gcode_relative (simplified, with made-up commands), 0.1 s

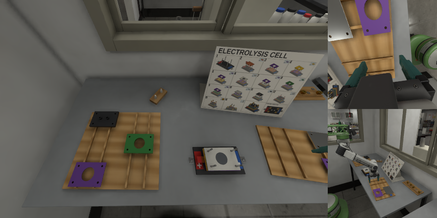R 561 -387 84, 0 0 -100, -100 6 0, 94. Base. Camera 510 197 530, 52 2 -85, 3 -100 0

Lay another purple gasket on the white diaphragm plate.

G91 G1 X-1.0 Y-22.7 Z-3.7 A-0.1 B0.0 C-0.4 S94.0
